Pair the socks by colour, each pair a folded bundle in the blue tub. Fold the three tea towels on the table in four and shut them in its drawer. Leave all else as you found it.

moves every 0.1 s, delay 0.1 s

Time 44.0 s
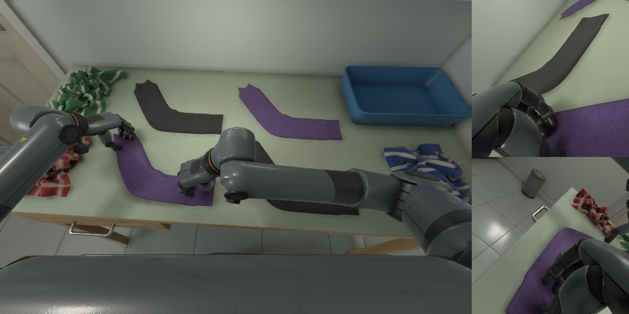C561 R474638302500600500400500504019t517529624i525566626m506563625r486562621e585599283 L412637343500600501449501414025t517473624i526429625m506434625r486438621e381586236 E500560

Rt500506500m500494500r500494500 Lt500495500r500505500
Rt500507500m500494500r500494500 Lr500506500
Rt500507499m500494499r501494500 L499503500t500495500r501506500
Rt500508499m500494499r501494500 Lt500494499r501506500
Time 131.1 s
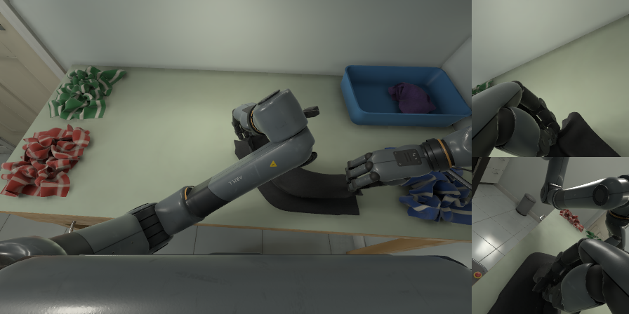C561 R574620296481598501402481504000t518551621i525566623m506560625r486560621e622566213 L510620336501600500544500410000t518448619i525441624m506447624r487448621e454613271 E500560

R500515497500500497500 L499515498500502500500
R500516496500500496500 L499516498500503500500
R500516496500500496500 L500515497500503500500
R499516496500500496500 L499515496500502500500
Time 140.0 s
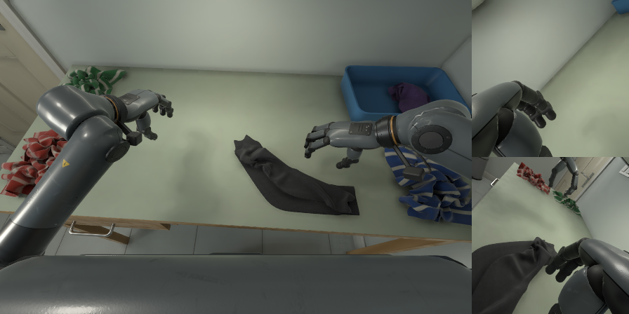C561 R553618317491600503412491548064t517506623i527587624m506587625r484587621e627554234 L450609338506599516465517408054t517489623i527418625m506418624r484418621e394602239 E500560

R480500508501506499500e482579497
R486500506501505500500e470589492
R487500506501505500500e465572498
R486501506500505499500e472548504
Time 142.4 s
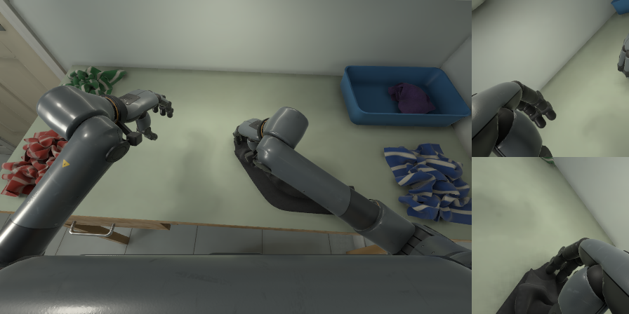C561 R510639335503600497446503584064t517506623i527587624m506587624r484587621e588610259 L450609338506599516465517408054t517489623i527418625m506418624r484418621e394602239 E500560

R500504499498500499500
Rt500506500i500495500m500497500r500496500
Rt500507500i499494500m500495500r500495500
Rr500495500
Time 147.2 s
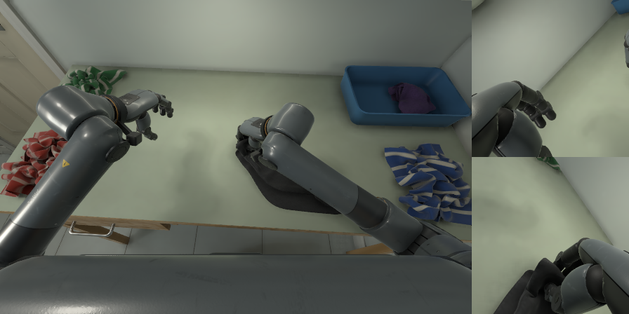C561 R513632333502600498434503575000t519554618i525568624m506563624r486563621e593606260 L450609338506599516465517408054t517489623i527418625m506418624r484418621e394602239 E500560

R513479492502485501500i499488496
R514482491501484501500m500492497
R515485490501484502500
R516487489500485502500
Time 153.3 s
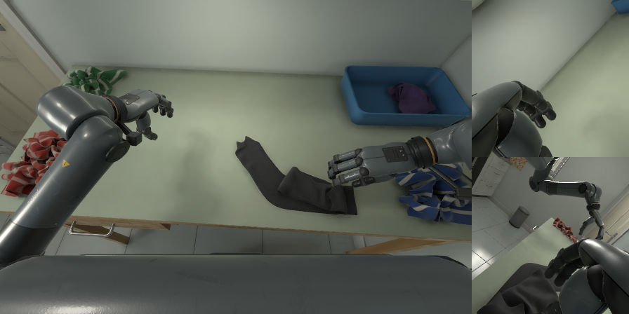C561 R566619301471596501404471503048t517515624i526579624m506579624r485579621e615586218 L450609338506599516465517408054t517489623i527418625m506418624r484418621e394602239 E500560

R466500520499507491500
R456500523500507491500
R451500525500508491500
R453501524500508491500
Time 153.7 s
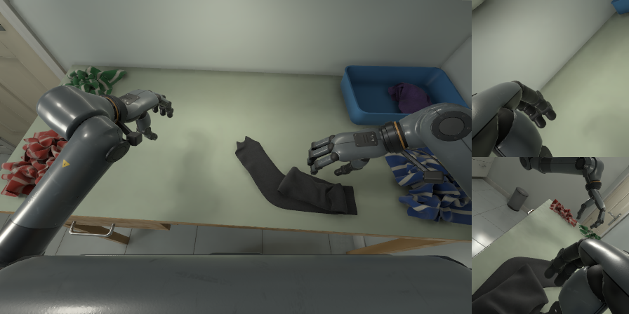C561 R551618310485599501402485513048t517515624i526579624m506579624r485579621e618584233 L450609338506599516465517408054t517489623i527418625m506418624r484418621e394602239 E500560

R457501521500508492500
R464501519500511495500
R470502517500514497500
R473504515500515499500
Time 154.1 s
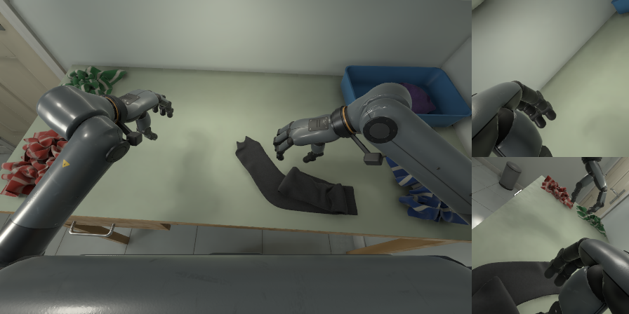C561 R535619319496600501404496527048t517515624i526579624m506579624r485579621e616587249 L450609338506599516465517408054t517489623i527418625m506418624r484418621e394602239 E500560

R474505515501515500500
R475506516501515500500
R476507515500515499500
R478508513500515499500
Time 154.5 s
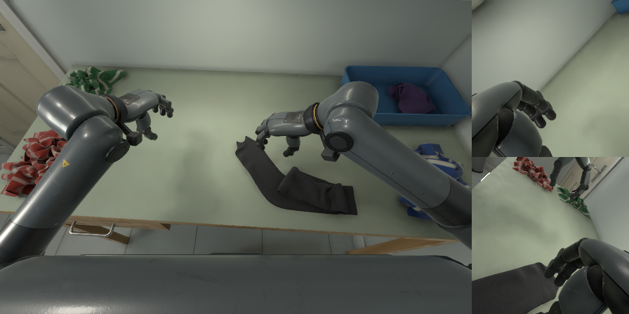C561 R524621326497600501412497548048t517515624i526579624m506579624r485579621e608594257 L450609338506599516465517408054t517489623i527418625m506418624r484418621e394602239 E500560

R480509512500515499500
R482509511500515500500
R483509510500515500500
R486510508500515499500
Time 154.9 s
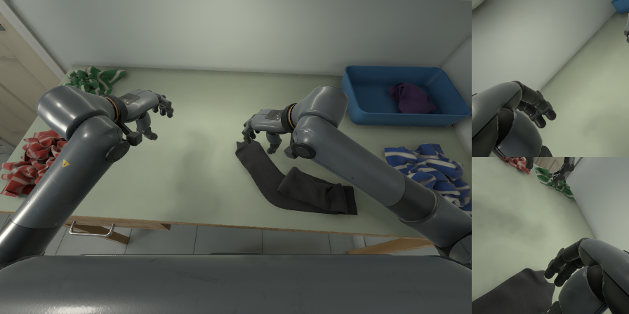C561 R516625332499600501425499567048t517515624i526579624m506579624r485579621e600601261 L450609338506599516465517408054t517489623i527418625m506418624r484418621e394602239 E500560

R489510507500514499500
R492511506500511499500
R494512504500509500500
R495513503500507500500
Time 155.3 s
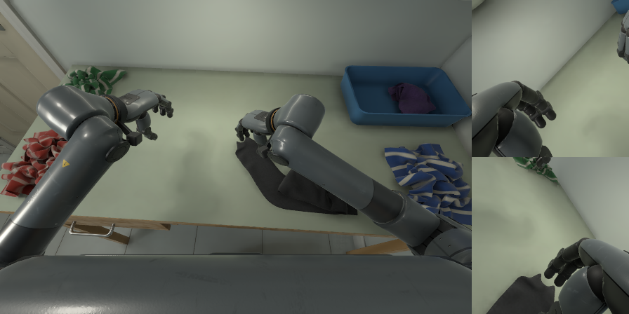C561 R511630335500600500440500580048t517515624i526579624m506579624r485579621e593606262 L450609338506599516465517408054t517489623i527418625m506418624r484418621e394602239 E500560

R496515502501505500500
R496516502501505500500
R498517501500505500500
R499512501500503500500
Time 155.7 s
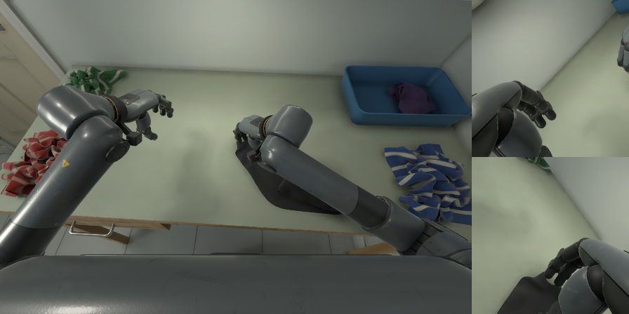C561 R510637336500600500448500585048t517515624i526579624m506579624r485579621e590608260 L450609338506599516465517408054t517489623i527418625m506418624r484418621e394602239 E500560

R499508500500502500500
R500504500
hold
hold
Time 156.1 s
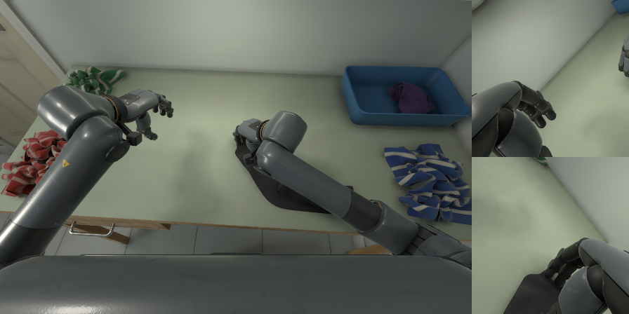C561 R509639336500600500449500586048t516514624i526579624m506579624r485579621e589609260 L450609338506599516465517408054t517489623i527418625m506418624r484418621e394602239 E500560

Rt501504500i500497500m500497500r500497500
Rt501506500i500495500m500495500r500495500
hold
Ri500496500m500495500r500495500
Rt501501500i500496500m500495500r500495500
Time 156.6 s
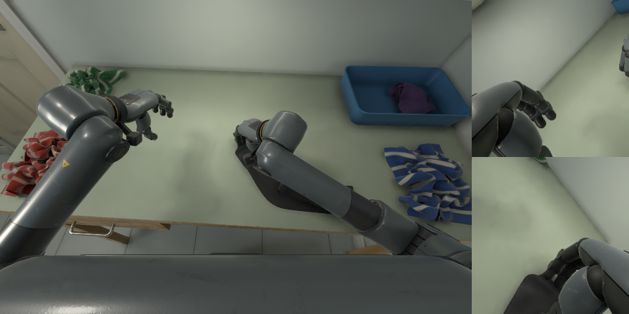C561 R509639336500600500449500586044t516515624i526576624m506575624r485575621e589609260 L450609338506599516465517408054t517489623i527418625m506418624r484418621e394602239 E500560

Ri500496500m500495500r500495500
Ri500496500m500495500r500495500
Ri500496500m500495500r500495500
Ri500496500m500495500r500495500
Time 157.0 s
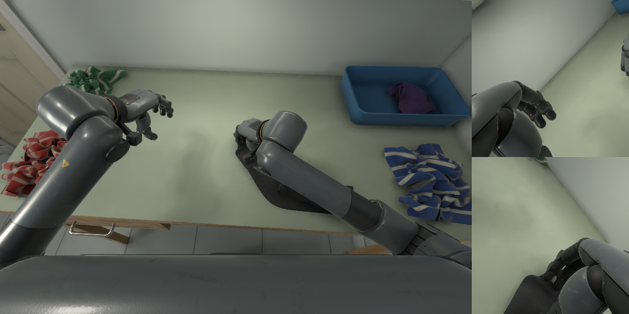C561 R509639336500600500449500586041t516514624i526573625m506570625r485568621e589609260 L450609338506599516465517408054t517489623i527418625m506418624r484418621e394602239 E500560

Ri500495500m500495500r500495500
Rm500495500r500495500
Ri499495500m500495500r500495500
Ri499494500m500494500r500495500
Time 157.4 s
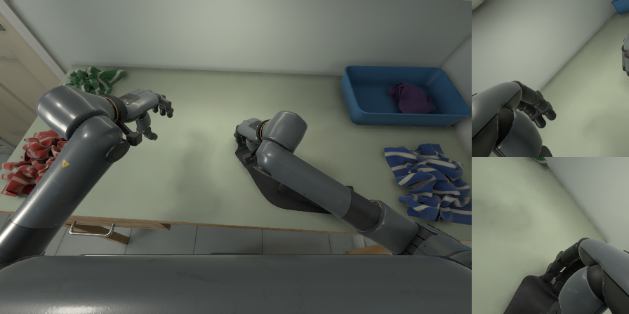C561 R509639336500600501449499586037t516514624i526571625m506564625r486562621e589609259 L450609338506599516465517408054t517489623i527418625m506418624r484418621e394602239 E500560

Ri499494500m500494500r500495500
Ri500497499m500494499r500495500
Rm500493499r500494500
Rm500494499r500494500
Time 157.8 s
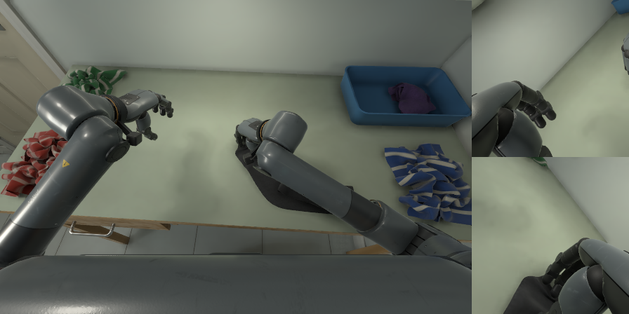C561 R509639336500600501449499586033t517514624i525569625m506559625r487556621e589609259 L450609338506599516465517408054t517489623i527418625m506418624r484418621e394602239 E500560

Rm500494500r501494500
Rm500494500r501494500
Ri500501500m500496499
Rt501516498i500495499m500496498r500505499
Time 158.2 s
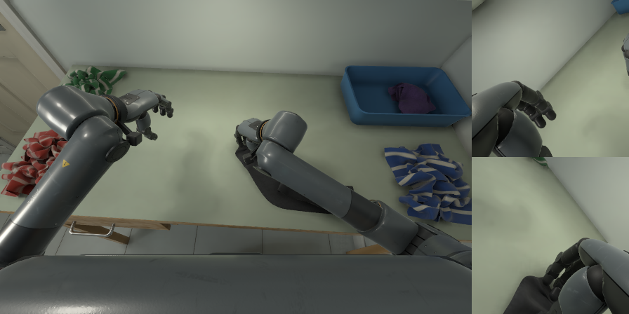C561 R509638336500600501449499586029t517515624i525568624m506554626r487548622e590609259 L450609338506599516465517408054t517489623i527418625m506418624r484418621e394602239 E500560

Rt502527495i499489497m500494496
Rt503534491i499484496m500492496
Rt503527491i499486496m500491496r500500501
Rt502516495m500492498r500497501
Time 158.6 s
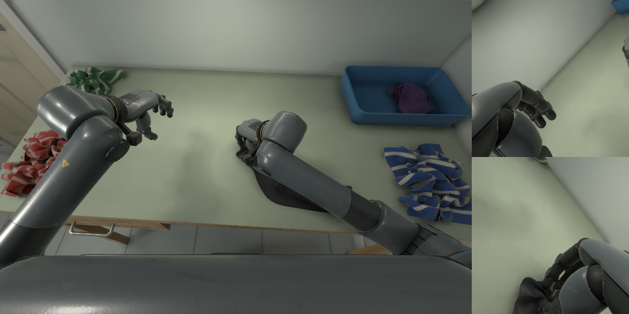C561 R509639336500600500449500586000t518541619i524556621m506548622r487554620e589609259 L450609338506599516465517408054t517489623i527418625m506418624r484418621e394602239 E500560

Ri499492498m500492498r500495500
Rt501512496i499491498m500492498r500496500
R501501500t501512495i499491497m500493497r500496500
Rt501512495i499490496
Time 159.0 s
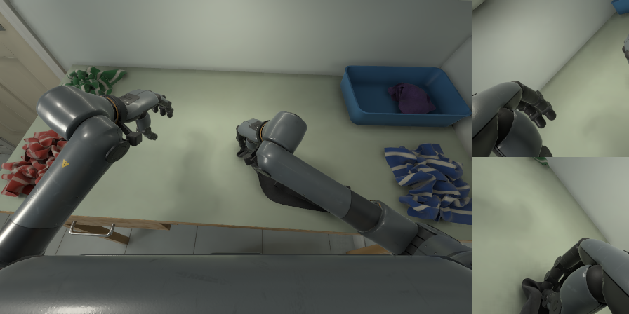C561 R509639336500600500449500586000t518545619i524553622m506544623r487550621e589609259 L450609338506599516465517408054t517489623i527418625m506418624r484418621e394602239 E500560

Ri499489496
hold
Rt502513495
R501501499i499489495
R502498499500498500500t502514494i499488495
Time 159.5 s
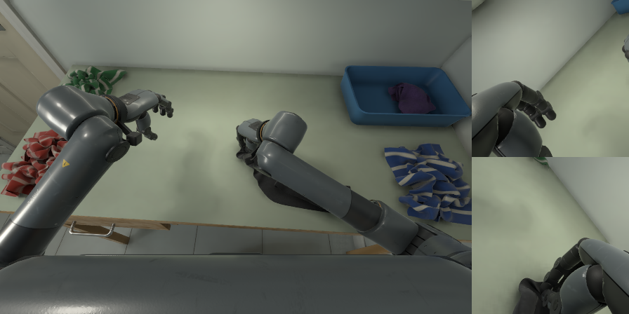C561 R509639336500600500449500586000t518545619i524553623m506543623r487548621e590609259 L450609338506599516465517408054t517489623i527418625m506418624r484418621e394602239 E500560

R503493498500495500500
R506485495500490500500
R509478493500486500500
R512476492500484500500
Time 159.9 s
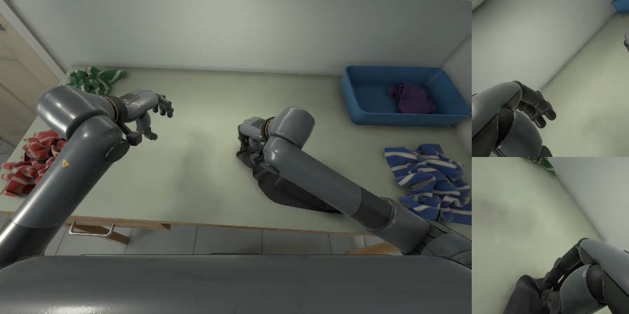C561 R512633334500600501438500578000t518545619i524553623m506543623r487547621e595605260 L450609338506599516465517408054t517489623i527418625m506418624r484418621e394602239 E500560

R513478491500483500500
R514481490500483500500
R515484490499484500500
R516485489499484501500m500500498r500504500
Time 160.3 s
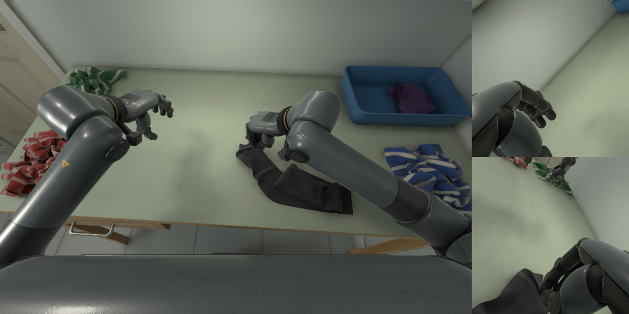C561 R518625330500600501420500560000t518545619i524553623m506543623r487547621e604597260 L450609338506599516465517408054t517489623i527418625m506418624r484418621e394602239 E500560

R517486489500484501500
R519488488500484501500t501511495i499489495m500500498
R520489487500484502500t500502499i499494498m500502501
R521490487500484502500t499494502i500498500m500504502
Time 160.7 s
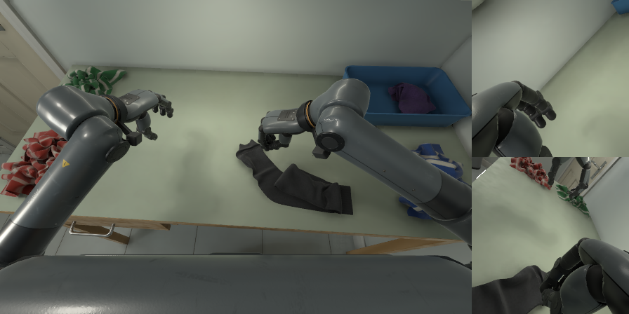C561 R527619324497600501407497536000t518545619i524554624m506546622r487551621e613589256 L450609338506599516465517408054t517489623i527418625m506418624r484418621e394602239 E500560

R522490486500484501500t499488503i500502501m500505503
R524492486500484501500m500505502
R524494486500484501500
R519497489500488501500t500501499i500498499m500500499
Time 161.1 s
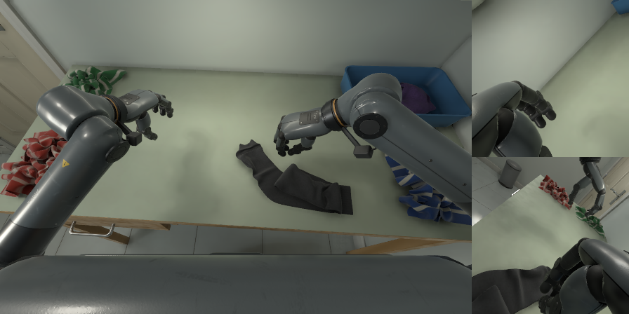C561 R536615318495600502401495513002t517534622i524556625m506550624r487551621e619581250 L450609338506599516465517408054t517489623i527418625m506418624r484418621e394602239 E500560

R512499493499493501500t499500501i500496500m500501500
R506500497499497500500
hold
Rt500502501
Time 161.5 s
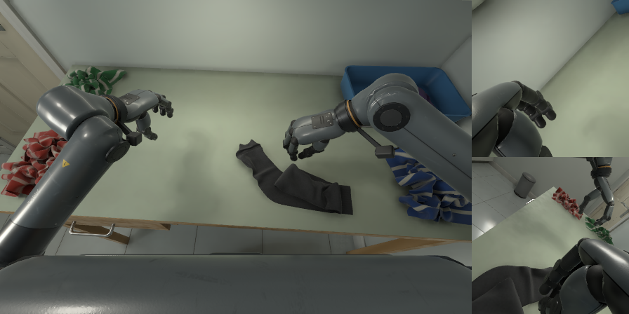C561 R539615316494600501401494509000t516535623i524552625m506551624r487551621e620580248 L450609338506599516465517408054t517489623i527418625m506418624r484418621e394602239 E500560

Rt501504501i500499500
Rt501500500i501507500m500508500r499507500
R497500502500502500500t500493500i501511500m500513500r499513500
R493501504500505499500t500487500i502516500m500518501r498517500
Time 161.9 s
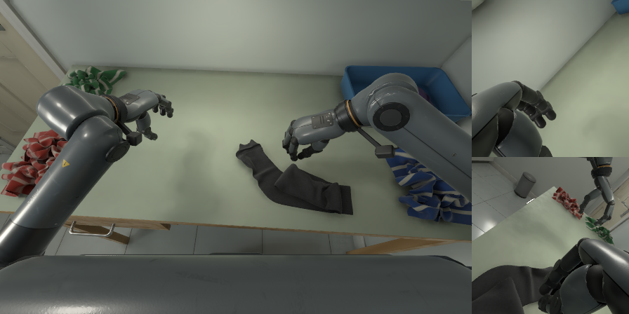C561 R538615317495600501401495510005t517535623i524557625m506558624r487557621e620580248 L450609338506599516465517408054t517489623i527418625m506418624r484418621e394602239 E500560

R488503507500510499500t500483500i502517500m500518500r498517500
R483504509499514499500t500482500i502518500m500518500r498517500
R481505509499516499500t500483500i502518500m500516500r499512500
R482506510500516499500i501512500r499512500e490515508
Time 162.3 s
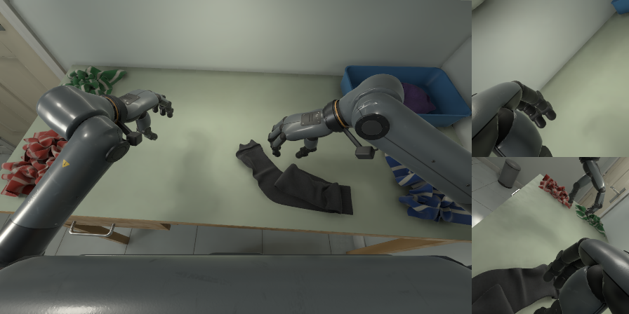C561 R531617321497600500405497532053t517512624i527582625m506582625r485579621e617583252 L450609338506599516465517408054t517489623i527418625m506418624r484418621e394602239 E500560

R482507510501516499500
R482507509500516499500
R483508509500516499500t500499500
R484509509500517499500
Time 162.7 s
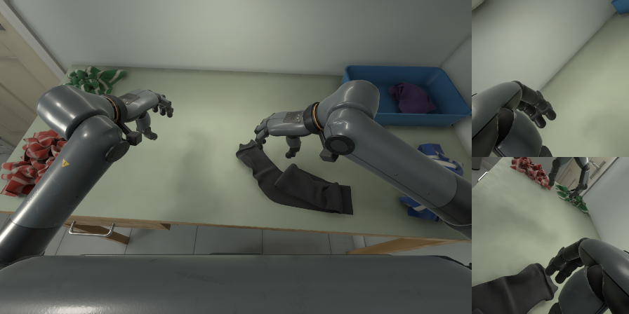C561 R524620325499600500414499551059t517509624i527585625m506585625r484585621e612590256 L450609338506599516465517408054t517489623i527418625m506418624r484418621e394602239 E500560

R484510509500517499500
R484511509500516499500
R484512509501515499500
R484513510501516500500
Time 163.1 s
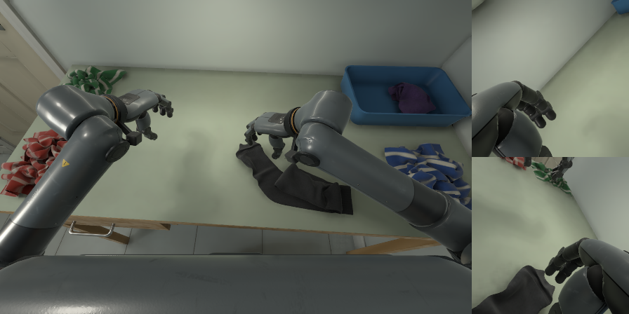C561 R518625329500600500429500571060t517508624i527585625m506585625r484585621e604598259 L450609338506599516465517408054t517489623i527418625m506418624r484418621e394602239 E500560

R485514509500516500500
R488515507500515500500
R493516504501511500500
R497517501501507500500
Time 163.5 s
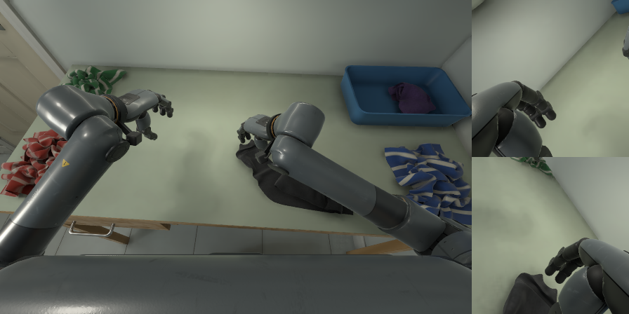C561 R513631332500600500446500584060t517508624i527585625m506585625r484585621e596605260 L450609338506599516465517408054t517489623i527418625m506418624r484418621e394602239 E500560

R500517500501504500500
R501517500500503500500
R500513500
R500508500
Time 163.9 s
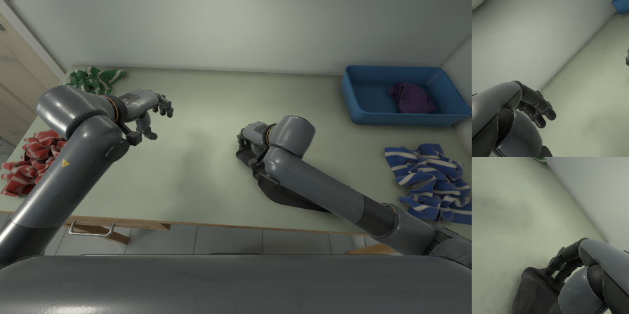C561 R512638332500600500450500587060t517508624i527585625m506585625r484585621e594607257 L450609338506599516465517408054t517489623i527418625m506418624r484418621e394602239 E500560

hold
R500503500
R500503500
hold
Rt501503500i500497500m500497500r500498500
Rt500505500i500495500m500495500r500495500
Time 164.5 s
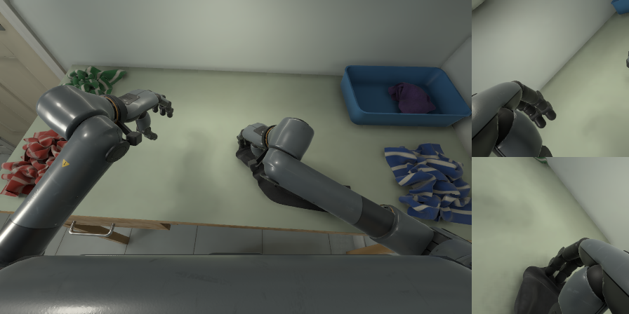C561 R512638332500600500450500587060t516508624i527584625m506584625r484585621e594607257 L450609338506599516465517408054t517489623i527418625m506418624r484418621e394602239 E500560

hold
Ri500495500m500495500r500495500
Rt501505500i500495500m500495500r500495500
Rt501505500m500495500r500495500
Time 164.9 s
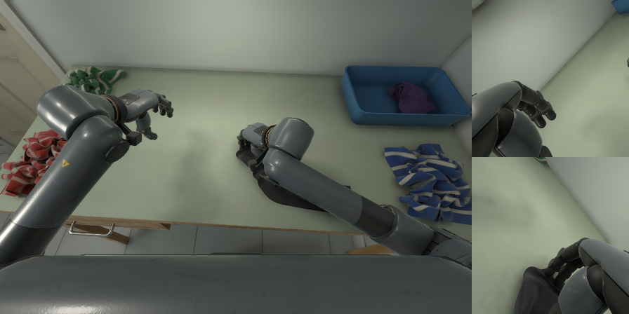C561 R512638332500600501450500587054t516509623i527581625m506580625r485579621e594607257 L450609338506599516465517408054t517489623i527418625m506418624r484418621e394602239 E500560

Rt501505500i500495500m500495500r500495500
Rt501505500m500495500r500494500
Rt500505500i500495500m500494500r501494500
Rt500506500i500495500m500494500r501494500
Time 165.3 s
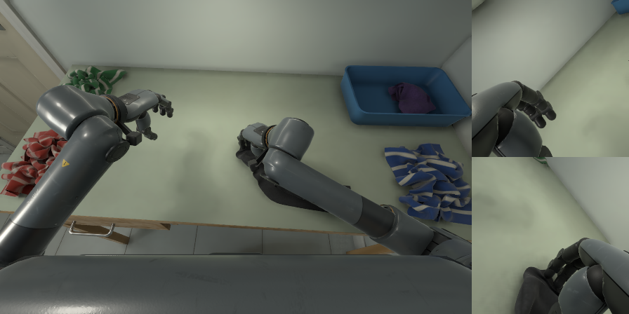C561 R512638332500600501450500587048t516512623i526579625m506574625r485572621e594607257 L450609338506599516465517408054t517489623i527418625m506418624r484418621e394602239 E500560

Ri500495500m500494500r501494500
Rt501506500i499495500m500494500r501494500
Rt501506500i499494500m500494500r501494500
Rm500493499r501494500
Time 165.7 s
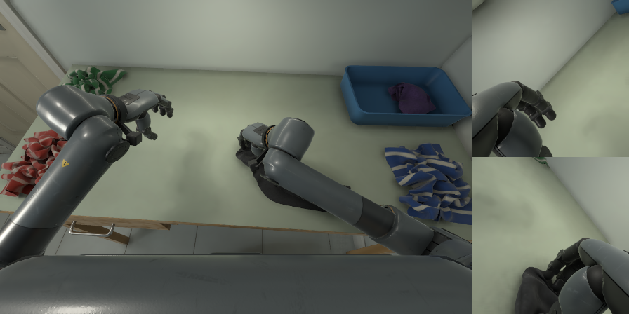C561 R512638332500600501450499587040t516515624i526576625m506569625r486565621e594607257 L450609338506599516465517408054t517489623i527418625m506418624r484418621e394602239 E500560

Rt500506500i499494499m500493499r501494499
Rt500506500i499493499m500493499r501494499
Rt500507500m500494500r501494500
Rt501507500i500496500m500495500
